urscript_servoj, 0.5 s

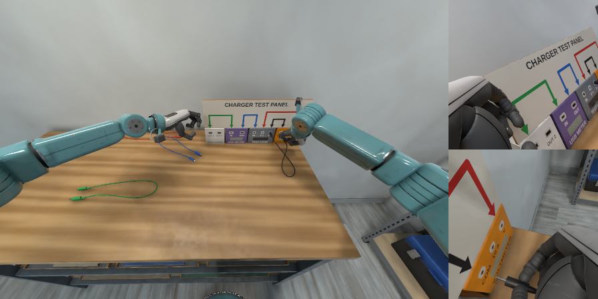R joints 75 37 -65 82 44 -82 151, 674 -256 61, 59 42 -69, -1 -85 -53, 0, tips 18 35 106, 19 55 108, 6 45 63. L joints 86 44 -86 86 102 -16 -3, 645 104 130, 22 -55 -81, -75 44 -50, 12, tips 18 -28 107, 17 -66 108, 7 -43 74. Torso joints 265. Base. Head 0 43. Camera 168 0 475, 73 0 -68, 0 -100 0
servoj([1.3120, 0.6439, -1.1276, 1.4305, 0.7683, -1.4319, 2.6418]) # right
rq_move(255) # right
set_thumb([0.018, 0.035, 0.106]) # right
set_index([0.019, 0.055, 0.108]) # right
set_middle([0.006, 0.045, 0.063]) # right
servoj([1.5053, 0.7740, -1.4984, 1.5078, 1.7763, -0.2721, -0.0479]) # left
rq_move(224) # left
set_thumb([0.018, -0.028, 0.107]) # left
set_index([0.017, -0.066, 0.108]) # left
set_middle([0.007, -0.043, 0.074]) # left
set_torso([0.265])
set_base([0.000, 0.000, 0.0000])
set_head([0.0004, 0.7503])

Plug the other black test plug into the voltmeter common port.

servoj([1.3174, 0.6280, -1.1277, 1.3975, 0.7617, -1.4197, 2.6281]) # right
set_thumb([0.019, 0.039, 0.104]) # right
set_index([0.020, 0.050, 0.106]) # right
servoj([1.4785, 0.7620, -1.4594, 1.4803, 1.8899, -0.2889, -0.1964]) # left
rq_move(225) # left
set_torso([0.264])
set_base([0.000, 0.000, -0.0001])
